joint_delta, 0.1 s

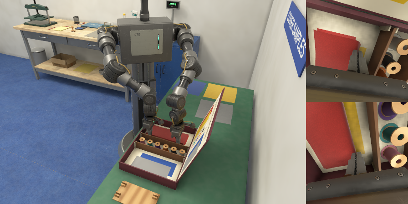R joints 81 0 -124 75 -55 -1 112, 507 -50 826, 0 0 -100, 83 -56 0, 2. L joints 78 -4 -127 46 -57 10 24, 612 105 826, 5 7 -100, 82 -57 0, 2. Torso joints 839. Base. Camera 1513 -232 1752, -82 16 -56, 19 98 0

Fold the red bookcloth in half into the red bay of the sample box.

R498499499494501501497499 L496495496487502504495498 B500500500
